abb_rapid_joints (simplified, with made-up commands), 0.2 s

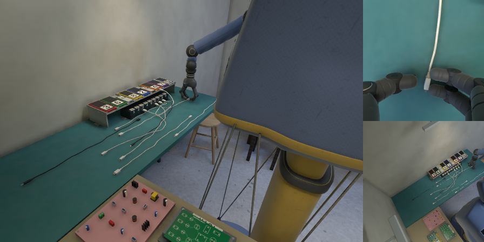R joints 80 70 -113 95 -58 -7 122, 619 -613 10, 0 0 -100, 99 -14 0, 19, tips 0 -21 159, 15 20 160, -15 20 160. Torso joints 851. Base. Camera -7 686 629, 40 -77 -49, -87 -49 5
MoveAbsJ [79.7,70.3,-112.7,95.3,-57.9,-6.6,121.7], v10, fine, tool0;
g_MoveTo 18.6;
Set_thumb [0.0,-21.4,158.5];
Set_index [15.2,19.5,160.1];
Set_middle [-15.2,19.8,160.3];
Set_torso [850.6];
Set_base [0.0,0.0,0.0];

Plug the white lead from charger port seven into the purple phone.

MoveAbsJ [79.6,70.4,-112.6,95.6,-57.9,-6.7,121.8], v20, fine, tool0;
g_MoveTo 18.5;
Set_index [15.2,19.7,160.0];
Set_middle [-15.2,19.9,160.2];
Set_base [0.1,-0.1,0.0];
